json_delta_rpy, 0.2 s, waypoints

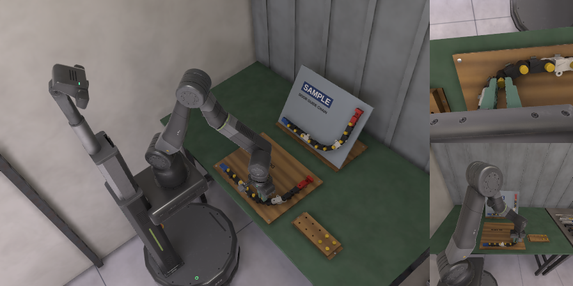R 280 -382 58, 0 0 -100, 1 100 0, 13. Base. Camera -204 -1047 1393, 29 59 -76, 80 -59 -15

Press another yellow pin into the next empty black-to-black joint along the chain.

{"arm": {"position": {"x": 0.1, "y": 0.1, "z": -7.6}, "rotation": {"roll": 0.0, "pitch": -0.1, "yaw": -0.3}, "grip": 0.07}, "base": {"forward": 0.5, "left": -0.1, "turn_left": 0.0}}
